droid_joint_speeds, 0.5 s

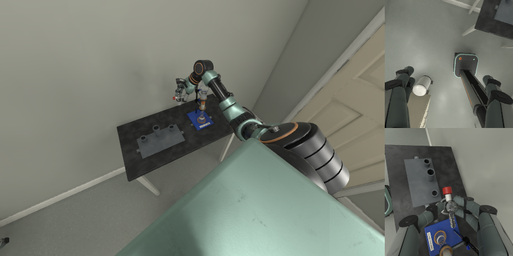R joints 29 34 87 54 -88 23, 627 -367 303, 46 33 -83, 86 -40 31, 16, tips 0 -17 145, 12 17 146, -12 16 146. L joints 14 125 138 -55 76 -51, 314 326 484, 0 0 -100, 0 -100 0, 126, tips 0 75 145, 12 -74 147, -12 -74 147. Torso joints 796. Base. Camera 111 -47 799, 47 -38 -80, -63 -78 0

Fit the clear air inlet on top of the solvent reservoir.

[0.28, 0.38, 0.01, 0.36, -0.28, 0.10, 0.99, 0.000, 0.000, 0.000, 0.000, 0.003, 0.000, 0.000, 0.000, 0.000, 0.00, 0.00, 0.00, 0.00, 0.00, 0.00, 0.00, 0.000, 0.000, 0.000, 0.000, 0.000, 0.000, 0.000, 0.000, 0.000, 0.000, 0.000, 0.000, 0.000]
